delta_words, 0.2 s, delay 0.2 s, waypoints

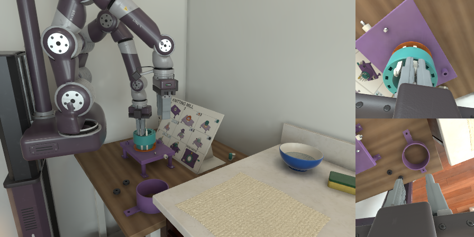R -45 246 782, -1 100 0, 37 0 -93, 36. L -165 415 1037, 1 100 0, -99 1 16, 7. Base. Camera 599, 0 32 95, 100 -1 0

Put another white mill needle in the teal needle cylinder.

R away 1 tipaway 0 L right 0 tipaway 0 open 7 B501500499
